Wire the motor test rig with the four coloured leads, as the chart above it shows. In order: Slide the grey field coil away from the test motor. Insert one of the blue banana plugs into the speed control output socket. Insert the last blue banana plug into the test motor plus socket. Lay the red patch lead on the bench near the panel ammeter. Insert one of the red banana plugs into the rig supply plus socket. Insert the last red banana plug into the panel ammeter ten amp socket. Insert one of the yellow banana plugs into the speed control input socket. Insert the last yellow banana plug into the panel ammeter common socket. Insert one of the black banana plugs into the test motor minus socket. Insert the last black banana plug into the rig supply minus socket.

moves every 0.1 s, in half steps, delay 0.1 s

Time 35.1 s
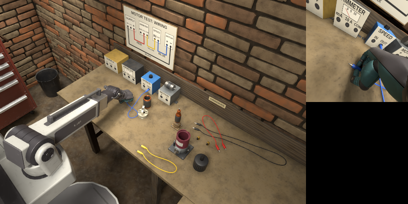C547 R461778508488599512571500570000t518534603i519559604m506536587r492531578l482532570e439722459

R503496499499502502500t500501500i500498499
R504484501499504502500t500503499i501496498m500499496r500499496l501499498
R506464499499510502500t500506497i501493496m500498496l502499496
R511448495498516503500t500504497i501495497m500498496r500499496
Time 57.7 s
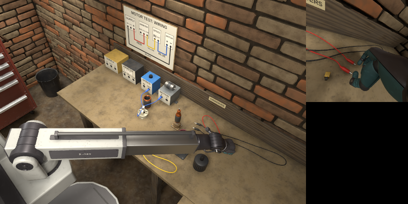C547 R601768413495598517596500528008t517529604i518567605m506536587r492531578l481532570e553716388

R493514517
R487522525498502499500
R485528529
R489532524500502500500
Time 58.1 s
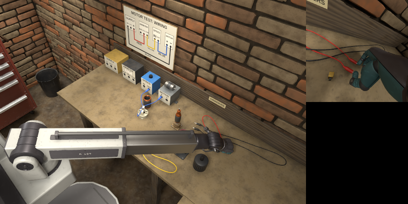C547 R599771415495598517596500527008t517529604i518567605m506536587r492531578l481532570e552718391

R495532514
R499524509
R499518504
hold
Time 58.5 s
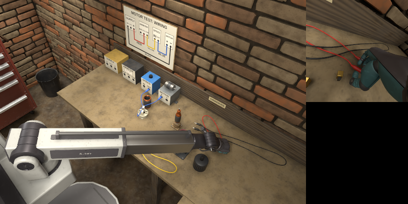C547 R598777419495598517596500527008t517529604i518567605m506536587r492531578l481532570e550724394

R499506502
hold
Ri499499500
Rt500501500i500499500
R499508502t500505500i500496500
hold
Ri500496500
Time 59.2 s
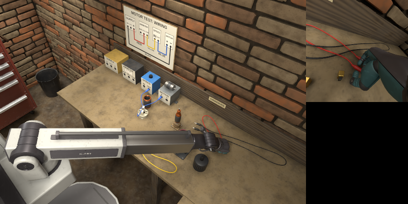C547 R597778419496598517596500527005t517531603i518565604m506536587r492531578l481532570e550724394

Ri500496500
R502508501i500496500
Rt500501501i500496500
Rt500502501i501496500
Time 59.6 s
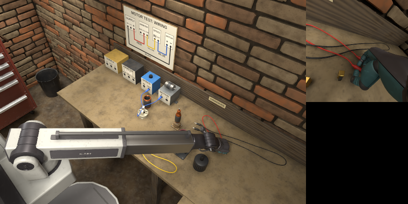C547 R597778419496598517596500527000t518534603i519560604m506536587r492531578l481532570e550724394

Rt500503501i501496499
R500500500t500501501i500499500
R501492503t500502499i500498498m500500499r500500499l501500500
R501478506t501504498i501495497m500498496r500499496l502499496
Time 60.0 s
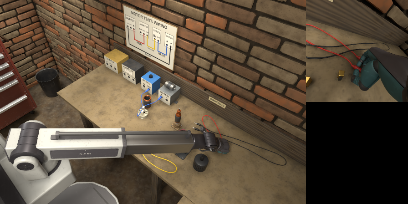C547 R597778419495598517596500527000t518535604i519558604m506536587r492531578l481532570e550724394

R499462512t501506496i502493496
R499450526500498500500t500503498i501496498m500498496r500499496l502499496
R499442543t500502499m500498496r500499496l501499496
R497434564500496500500m501498496r500499496l501499496
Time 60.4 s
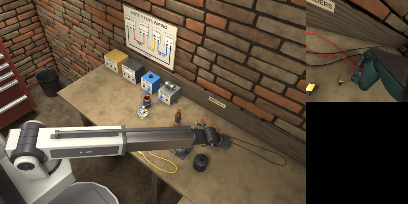C547 R597769423495598517596500527000t518536603i520558604m506534582r492530574l483531566e550718397

R495430577m501499496r500499496
R486426590500496500500m500499496r500499496l500500498
R476424598500496500500i500496498r500499496l500501499
R466424598500496500500t500503498i500495498m500500497l500501499
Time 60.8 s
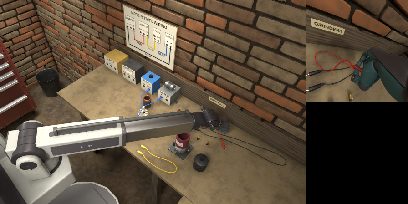C547 R595754440495598517595500530000t518536604i519558604m507533577r492529570l483530561e549705410

R456424591500496500500i501495497m500500497r500500496l501501498
R444418588500496500500t500504497i501494497m500500497l501500498
R437416580502496501500t500505497i501493496m500500496r500500496l501500498
R432412577502496501500t500506496r500500496
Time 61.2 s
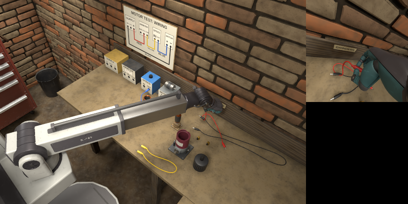C547 R585737459495599516595500532000t518537604i519558604m507533574r492529567l483531559e541691426

R434410571m500500497l500500499
R436406560500498500500i502493496
R437398556500496500500
R441394547m500500499
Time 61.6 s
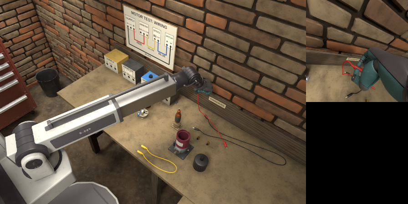C547 R570717473495599516594499534000t518537603i519558604m507533571r492529564l483531557e528674438

R444386542502496501500
R448384532
R449384528
R452386523499496502500
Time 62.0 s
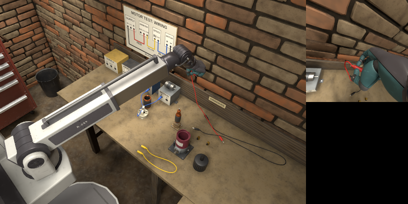C547 R558693481494598517593499536000t518537604i520558604m507533570r492529564l483531557e518653445

R455386520
R462390513
R465396508502496501500
R471402500
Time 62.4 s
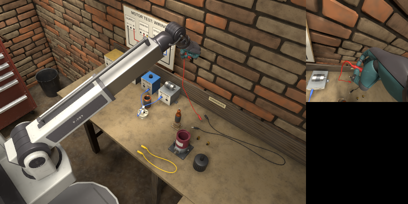C547 R549669484494599516593500537000t518537604i520558604m507533570r492529564l483531557e510632449

R472408491500496500500
R471416482500496500500
R468420476499494502500
R464424468499494502500
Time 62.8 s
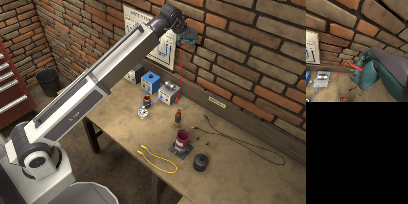C547 R542650482494599516592499540000t518537604i520558604m507533570r492529564l483531557e505615447

R457430463
R454436458502496501500
R451438454502494501500t502506496l501500500
R453446455500494500500
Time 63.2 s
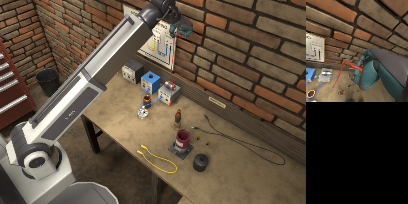C547 R534637475493598516590499543000t518537604i520558604m507533570r492529564l483531557e497602439

R457452460499496502500
R464460468499496502500
R474468475
R484478481t501505497i500494497
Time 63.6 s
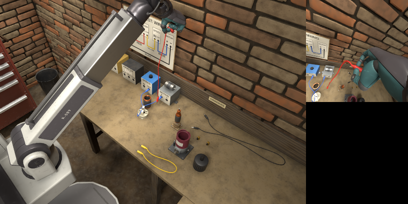C547 R523625465493598516589499546000t519537603i520558604m507533570r492529564l483531557e489593431

R491488489499498502500t500503498i499496498
R496494495t500502498m500500502l501500502
Ri500496498m500500503r499501501l501500503
Rm500500504l501500504
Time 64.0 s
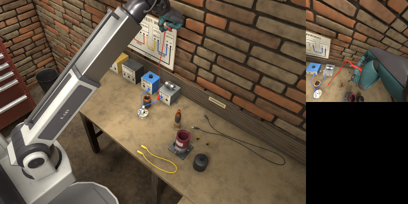C547 R521623463492599515588500547000t519537603i519559604m507533571r492529564l483531557e487590428

Rr499501501
hold
hold
hold
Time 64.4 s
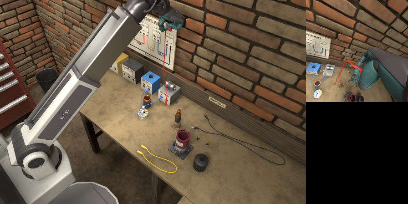C547 R521623463492599515588500547000t519537603i519559605m507532574r492530567l483531559e487590428

R504502501
hold
hold
hold
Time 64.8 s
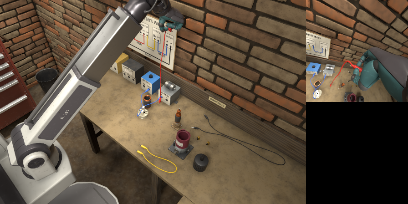C547 R522623463492599515588500547000t519537603i519559605m507532574r492530567l483531560e487591428

hold
hold
hold
hold
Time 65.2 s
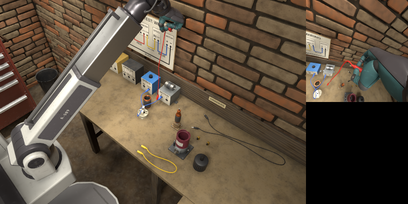C547 R521623463492599515588500547000t519537603i519559605m507532574r492530567l483531560e487591428

Rt499501499m500501501r500500499
hold
hold
hold
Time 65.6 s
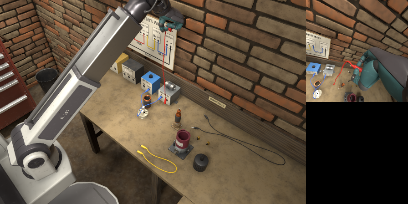C547 R521623463492599515588500547000t518537603i519559605m507533575r492530567l483531560e487591428

hold
hold
hold
hold
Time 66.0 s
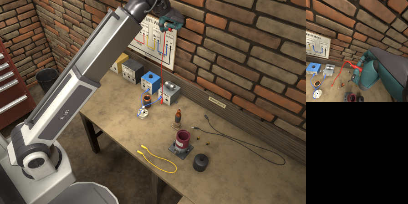C547 R521623463492599515588500547000t518537603i519559605m507533575r492530567l483531560e487591428

hold
hold
hold
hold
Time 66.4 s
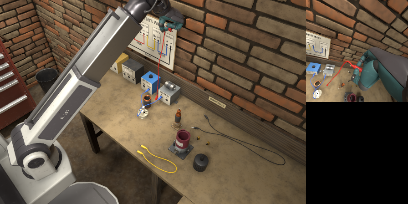C547 R521623463492599515588500547000t518537603i519559605m507533575r492530567l483531560e487591428

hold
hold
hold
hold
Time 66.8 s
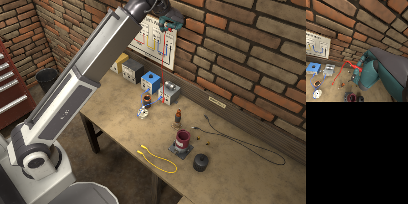C547 R521623463492599515588500547000t518537603i519559605m507533575r492530567l483531560e487591428

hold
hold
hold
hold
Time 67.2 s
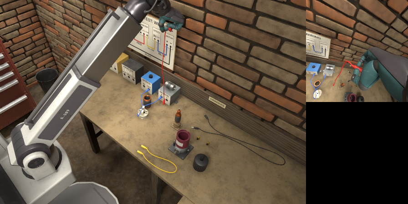C547 R521623463492599515588500547000t518537603i519559605m507533575r492530567l483531560e487591428

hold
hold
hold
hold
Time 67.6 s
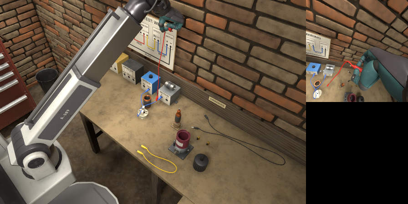C547 R521623463492599515588500547000t518537603i519559605m507533575r492530567l483531560e487591428

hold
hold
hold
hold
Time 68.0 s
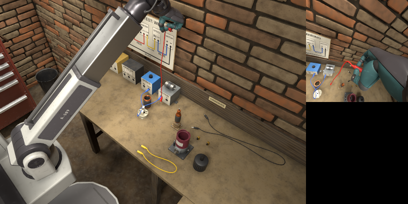C547 R521623463492599515588500547000t518537603i519559605m507533575r492530567l483531560e487591428

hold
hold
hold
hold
